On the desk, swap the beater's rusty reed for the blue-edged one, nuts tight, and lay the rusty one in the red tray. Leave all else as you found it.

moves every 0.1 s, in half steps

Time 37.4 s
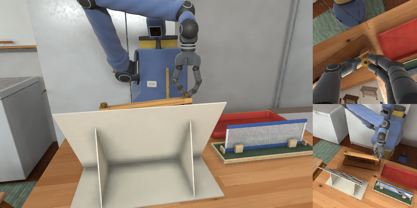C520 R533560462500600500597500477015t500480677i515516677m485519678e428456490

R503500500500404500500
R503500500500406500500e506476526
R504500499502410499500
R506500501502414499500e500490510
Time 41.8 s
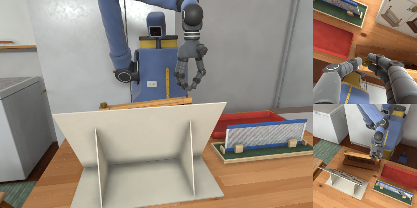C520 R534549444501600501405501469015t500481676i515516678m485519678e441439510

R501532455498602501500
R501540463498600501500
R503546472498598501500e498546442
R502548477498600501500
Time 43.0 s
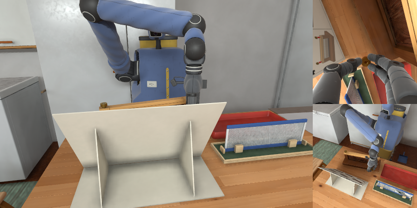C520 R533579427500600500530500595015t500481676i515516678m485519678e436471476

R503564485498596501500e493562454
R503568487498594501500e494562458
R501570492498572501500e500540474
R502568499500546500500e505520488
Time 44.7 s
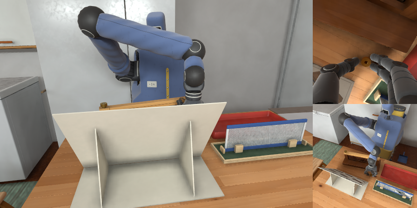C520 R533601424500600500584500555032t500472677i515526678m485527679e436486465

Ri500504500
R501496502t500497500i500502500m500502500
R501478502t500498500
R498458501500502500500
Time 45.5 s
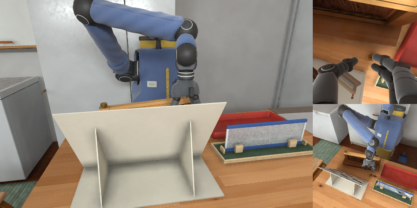C520 R524579425501600499594500533039t500469677i515530678m485530679e430473475

R431424508501556502500e454444554
R430428509501560502500e453454549
R428430510501564502500e453450557
R429432512501564502500e457452558
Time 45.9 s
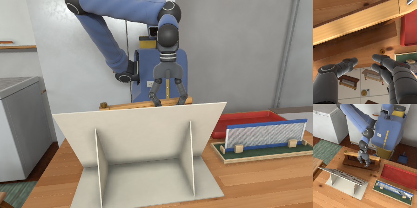C520 R508563427501600500599499487039t500469677i515530678m485530679e418462487

R422434512501566502500e457452564
R414446512501568502500e448466556
R408458514500568503500e444474554
R404470512500568503500e445476556
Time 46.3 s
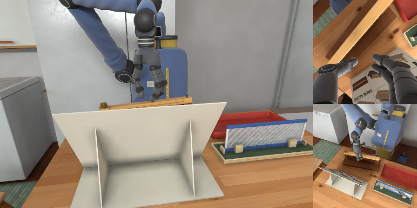C520 R488552429501600499579499439039t500469677i515530678m485530679e405454500

R402476513501568502500e439490548
R401482515501566502500e430504537
R401488515500560503500e439498545
R401490515500556503500e449488555
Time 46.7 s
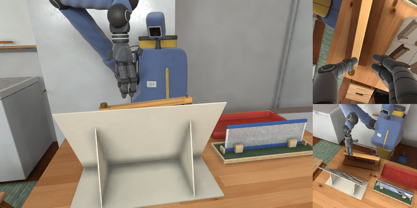C520 R465548432501600500541499409039t500469677i515530678m485530679e390453511

R405492516500552503500e449496548
R411496514501544502500e448508535
R428500510501530502500
R451500507500518503500
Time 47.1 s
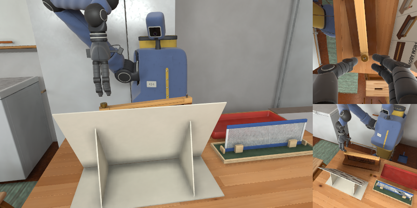C520 R447547434501600500513500401039t500469677i515530678m485530679e377454520

R478500505500510503500
hold
hold
hold
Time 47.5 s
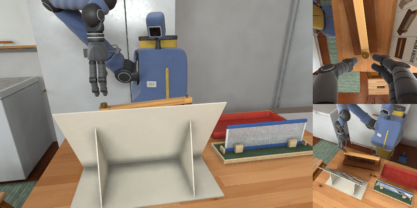C520 R445547435500600500510500400039t500469677i515530678m485530679e376455520

hold
hold
hold
R504516502500504500500t500501500m500498499
R504534502500508500500t500504499i500497500m500496499
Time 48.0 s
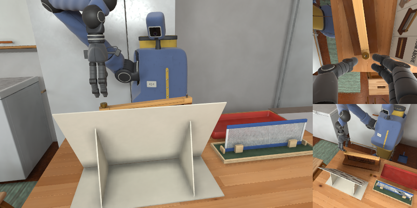C520 R445549435500600500509500400038t500469677i515530678m485530678e375455520

R501544502500510500500t500501500i500499500m500499500e489516486
R504542502500510500500i500499500
R505534503500508500500t500499500
R503526503500506500500
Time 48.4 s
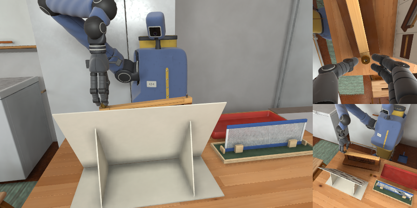C520 R445558434500600501501501400036t500470677i515528678m485528678e373459516

hold
R503504503
hold
hold
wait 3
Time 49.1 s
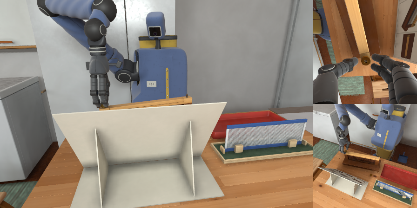C520 R445559435500600500500500400036t500470676i515528678m485528678e373460516

R503502500498506501500t500505500i500495500m500494500
R503504500498512501500
Rm500494500
Rt500505500i500495500m500494500
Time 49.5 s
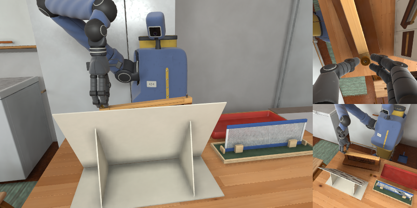C520 R446560434499600500495500400027t500475676i515524678m485523678e372460515

R503500503i500495500m500494500
Rt500504500i500495500m500494500
Rt500504500i500495500m500499499
Rt500505500i500495500
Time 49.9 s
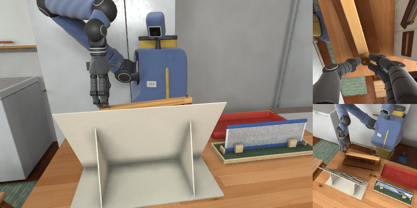C520 R446560434499600500495500400018t500479677i515518678m485519679e372460515

Rt500499500i500495500
Rt500503499i500498499m500496499
Rt500510496i500493497m500490497
R503502503500494500500t500515494i500491496m500488496
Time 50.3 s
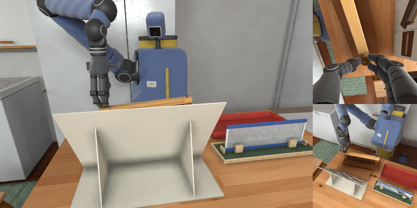C520 R446560434499600500496500400015t500480676i515516678m485518678e372460515

R501500502500462500500e502494506
R501500502500426500500t500514494i500490496m500488496e507486512
R501502502502410499500t500509496i500494498m500491497
R500506503502406499500t500501500i500497499m500495499e509486511
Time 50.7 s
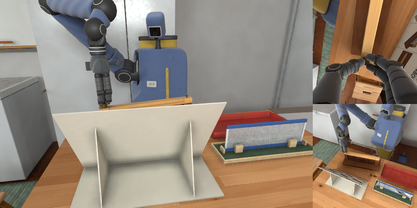C520 R445559434500600500549500413003t500488673i515512676m485515677e374458517

R501506502500404500500t500502500
R501506502500404500500t500503499i500497498m500494498e513484513
R500506500500402500500t500504499i500496499
R500506500500402500500t500505498i500496498m500494497e513482513
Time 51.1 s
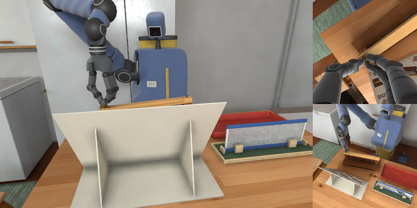C520 R445559434500600500595500468003t500488673i515511676m485514677e377454520

R500506500502402499500t500506498i500495498m500493497
R502506499502402499500t500507498m500492497e516482513
R502506499499402498500t500507497i500494497
R503506497499402498500t500508497i500493497m500491497e518482516
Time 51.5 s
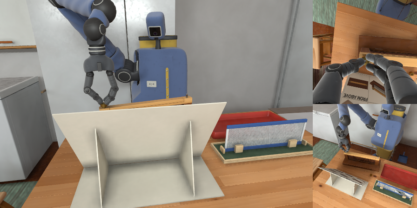C520 R445559434500600500591500540002t500488673i515512676m485514677e381449523

R503506497502402499500
R504506499500402500500t500509496i500492497m500490496e523480512
R504506499499402498500
R504506499500402497500t500510495i500491496m500489495e521482513
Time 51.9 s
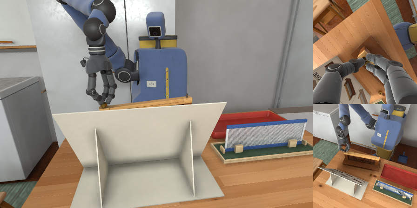C520 R445559434500600500540500592002t500488673i515512676m485514677e386445526

R506506498502404499500
R507506499500404500500e514492504
R508506501499406498500e498500501
R507506502500408497500e496502498
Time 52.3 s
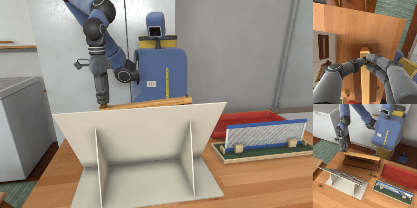C520 R445559434500600500469500595002t500488673i515512676m485514677e390442528

R507506502502406499500e497502497
R508506504500406500500e497504497
R508506504499406498500e496504498
R507506505502406499500e496502498
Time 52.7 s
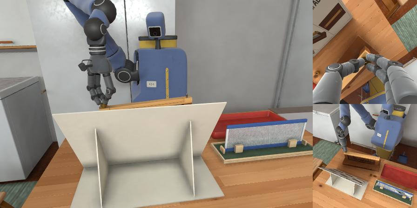C520 R445559434500600500414500552002t500488673i515512676m485514677e390442528

R507506505502406499500e496502495
R507506505502406499500e495504497
R505506506502406499500e496504498
R505506506502406499500e496504498
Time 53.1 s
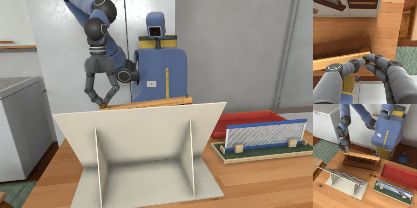C520 R446559434499600500401499483002t500489673i515512676m485514677e390442528

R505506506502406499500e496502498
R504506505502430499500e496502495
R504506505502470499500
hold
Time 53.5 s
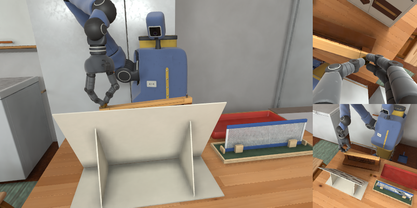C520 R446559434500600500416500446002t500489673i515512676m485514677e390441529

hold
R504506505501502502500t500509497m500489496e492510491
R504506505501506502500t500503499i500497499m500495498e484516487
R504506505t500492502i500507501m500505500e480518485
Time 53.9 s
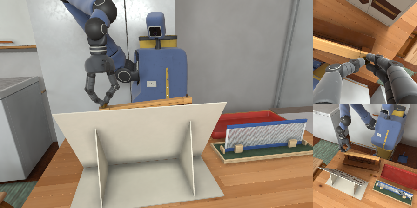C520 R446559434499600500415499448002t500489673i515512676m485515677e389443528

R505506503502508499500t500485504i500513502m500511501e473522480
R505508503502542499500t500482504i500514502m500511501e448550462
R504506502500580500500t500483504i500509501m500509501e446556456
R500504500500596500500t500494501m500503501
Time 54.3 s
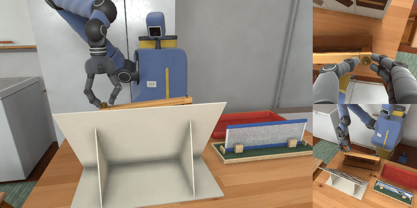C520 R446560434500600500403500478030t500473677i515525678m485525678e379452521

R503500500498598501500t500499500
R504500502500596503500t500502500e489518483
R504500502501594502500
R501502502500592500500e487518487
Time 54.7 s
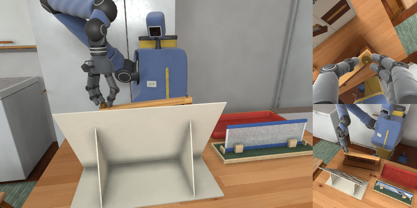C520 R446559434500600500413500550032t500472677i515526678m485526678e375457517

R500502500498592501500
R501502502498592501500
R503502500500592500500e488518489
R501500502500594500500
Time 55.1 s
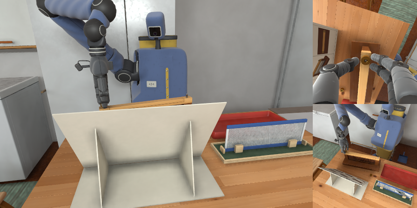C520 R446560433501600500467500594031t500472677i515526678m485526678e372461515

R503500503501594502500
R500502503501594502500e491514489
R501502502498592501500
R500500503498592501500
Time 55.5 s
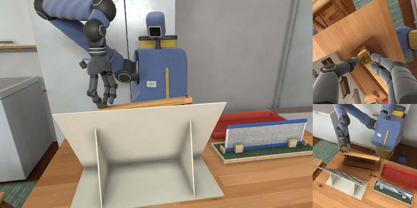C520 R446560434500600500546500589031t500472677i515526678m485526678e370464513

R500500503500594500500e491516492
R500502503500592500500
R504500505500592503500
R503500503500594503500e495510491
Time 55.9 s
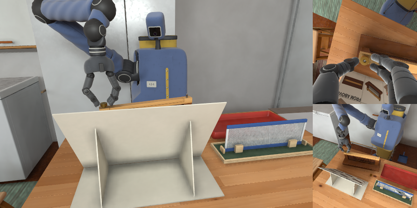C520 R445560434500600500593500536031t500472677i515526678m485526678e368468511

R503502503500592500500e501492504
R503500503500588500500e506484513
R501500504498586501500
R503502503498588501500e493510495
